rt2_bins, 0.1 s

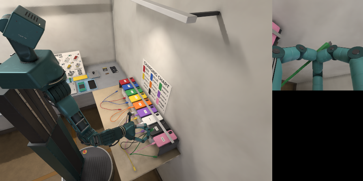R 563 -122 348, 98 5 -17, 13 -86 49, 0, tips 0 -9 136, 5 3 134, -9 5 137. Base. Camera 445 -524 1016, 5 74 -67, 100 -4 3

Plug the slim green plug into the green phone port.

0 128 130 146 128 121 129 249 128 128 128 128 128 128 128 128 128 128 128 128
